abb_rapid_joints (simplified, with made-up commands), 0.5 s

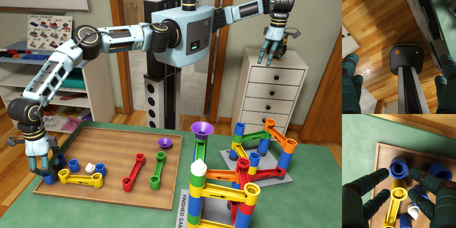R joints 72 116 -112 54 -58 64 -25, 49 -769 81, 0 0 -100, -70 71 0, 27, tips 18 -22 131, 19 22 131, -19 22 131, -19 -22 131. L joints 111 37 -91 105 -71 97 -20, 423 101 305, 0 0 -100, 0 -100 0, 112, tips 19 66 131, 19 -66 131, -19 -66 131, -19 66 131. Torso joints 691. Base. Camera 714 -937 661, -53 65 -55, 77 64 1
T_ROB_R: MoveAbsJ [71.7,115.7,-112.4,54.2,-58.2,64.5,-25.0], v10, fine, tool0;
T_ROB_R: g_MoveTo 27.1;
T_ROB_R: Set_thumb [18.3,-21.7,131.2];
T_ROB_R: Set_index [18.6,21.6,130.7];
T_ROB_R: Set_middle [-18.6,21.7,130.9];
T_ROB_R: Set_ring [-18.6,-21.6,131.1];
T_ROB_L: MoveAbsJ [110.5,36.5,-90.9,105.2,-71.0,96.5,-20.3], v10, fine, tool0;
T_ROB_L: g_MoveTo 111.7;
T_ROB_L: Set_thumb [18.6,66.1,131.0];
T_ROB_L: Set_index [18.6,-66.1,131.1];
T_ROB_L: Set_middle [-18.6,-66.1,131.0];
T_ROB_L: Set_ring [-18.6,66.1,131.0];
Set_torso [690.7];
Set_base [0.0,0.0,0.0];

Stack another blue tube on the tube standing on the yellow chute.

T_ROB_R: MoveAbsJ [75.4,112.5,-117.7,47.2,-55.5,65.0,-29.0], v60, fine, tool0;
T_ROB_R: Set_thumb [18.3,-21.9,131.3];
T_ROB_R: Set_index [18.6,21.9,130.8];
T_ROB_R: Set_middle [-18.6,22.0,131.0];
T_ROB_R: Set_ring [-18.6,-21.4,131.2];
Set_base [0.0,0.1,0.0];
